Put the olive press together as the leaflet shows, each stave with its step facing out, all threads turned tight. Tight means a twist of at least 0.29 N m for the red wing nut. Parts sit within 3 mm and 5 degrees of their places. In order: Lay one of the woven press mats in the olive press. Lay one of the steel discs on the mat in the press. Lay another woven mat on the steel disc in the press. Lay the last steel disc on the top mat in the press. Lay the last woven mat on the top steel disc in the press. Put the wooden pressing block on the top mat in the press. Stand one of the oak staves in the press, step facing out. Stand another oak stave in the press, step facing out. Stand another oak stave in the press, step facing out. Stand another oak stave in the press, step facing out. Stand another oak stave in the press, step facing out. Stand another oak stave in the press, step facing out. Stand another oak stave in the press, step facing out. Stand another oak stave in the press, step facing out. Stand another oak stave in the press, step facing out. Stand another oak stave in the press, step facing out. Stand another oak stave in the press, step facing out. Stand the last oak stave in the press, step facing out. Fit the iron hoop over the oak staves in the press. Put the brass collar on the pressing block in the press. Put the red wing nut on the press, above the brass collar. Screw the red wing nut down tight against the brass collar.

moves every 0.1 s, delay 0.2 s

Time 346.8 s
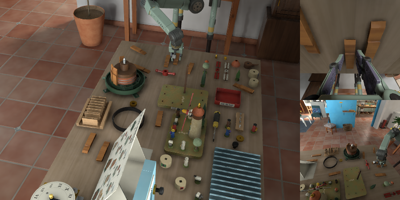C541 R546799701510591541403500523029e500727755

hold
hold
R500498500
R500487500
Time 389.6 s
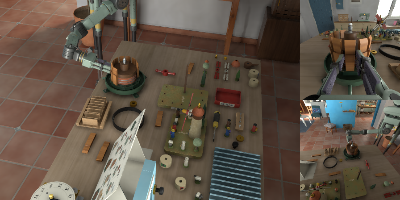C541 R442778646594526478477500403032e384779748

R490467515503495509500
R504456520504492516500
R517452524503488521500
R527458527502485523500
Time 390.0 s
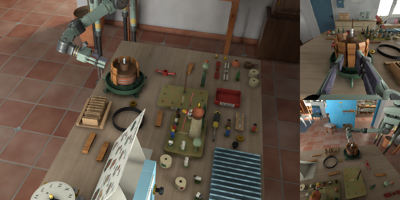C541 R436766651592535483481501402036e379766749

R538469528500483524500
R546480528498482523500
R551493526496481522500e519463484
R553503524494480520500
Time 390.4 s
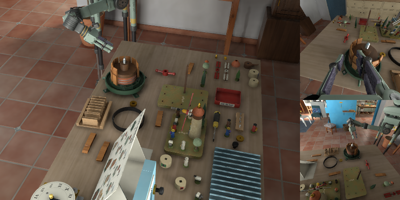C541 R446751661578562500500499400036e381748744

R555509522493480519500
R555512520492481518500
R556514519492481518500
R555515517492481517500
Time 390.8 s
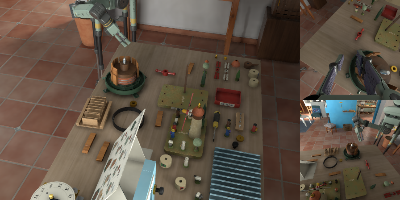C541 R469751673553584512530495405036e391734736

R554515516491482517500
R556514516490481518500
R557513513490481518500
R558514511489482518500
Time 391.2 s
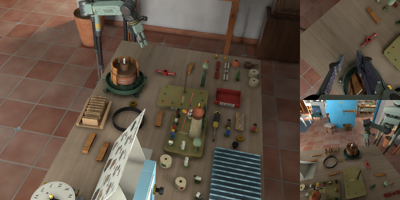C541 R493757681525596511557495418036e409726726

R557515508487484516500
R556516505486485515500
R556520502486486513500
R556523500485488510500
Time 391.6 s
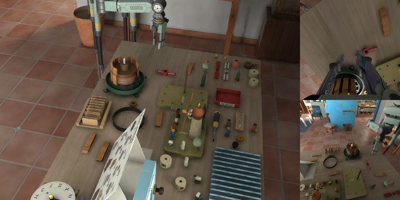C541 R517763686498600498578500437036e436718720

R554525499485489508500
R554527499484490507500
R553528498484491506500
R551529497485491505500
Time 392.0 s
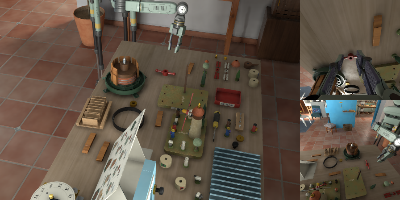C541 R545774687482594471589503454036e470719722

R544529498487492504500
R533528498490494502500
R519526498494497501500
R508523499497499500500
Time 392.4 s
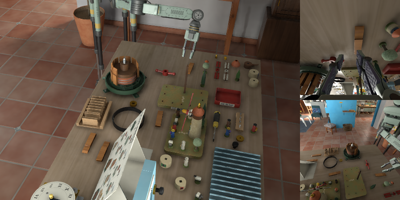C541 R564784687480585452593502464036e486724727

R502514499
hold
hold
hold
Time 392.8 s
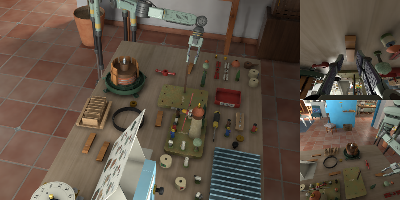C541 R569793687480582446594501467036e492729728

hold
R500509500500499500500
R500516500500499500481
R500513500
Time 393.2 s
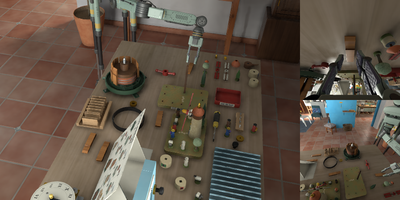C541 R569794687481582446594500467036e492729728

hold
hold
hold
hold
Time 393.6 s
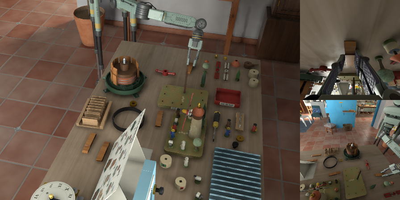C541 R569798687481582446595501467028e492731728

R500498500
R500488500
R500475500
R497462503500499501500
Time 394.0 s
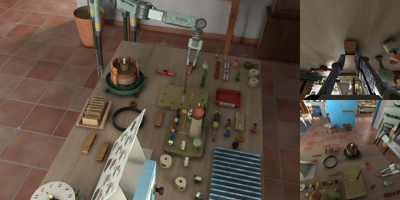C541 R569797687481582446595501467027e492731728

R494453508500499503500
R486452515501498503500
R479455522503499503500
R471463524503501502500
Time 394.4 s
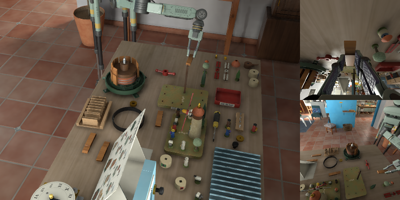C541 R567780690480582446595503469027e490723729

R469473525503503501500
R475481522502504500500
R485487517502504500500
R494493510502503500500
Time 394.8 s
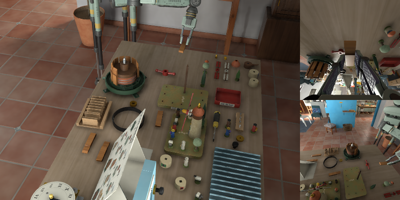C541 R555765700479583449595505468027e479711729

hold
hold
R500501500
hold
